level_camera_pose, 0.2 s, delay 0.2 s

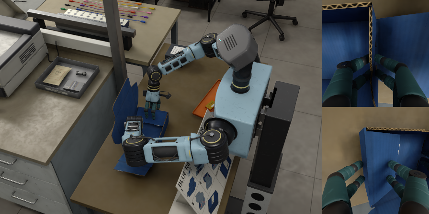R -98 1426 1314, -9 94 -32, -26 -33 -91, 49, tips 18 -32 131, 19 33 131, -19 32 131, -19 -32 131. L -165 1461 1101, -2 100 7, -32 6 -95, 0, tips 18 3 129, 19 -10 129, -19 -9 130, -19 5 127. Base. Camera 1491, -3 72 69, 100 4 0
R476857578491594468474467409049t500500500i500500500m500500500r500500500 L459865525498600507468506405000t500500500i500500500m500500500r500500500 B500500500

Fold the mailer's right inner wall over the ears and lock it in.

R475858578491595469474467409048i500499501 L459867525499600506468506405000t501489494i500513495m500511495r500492497
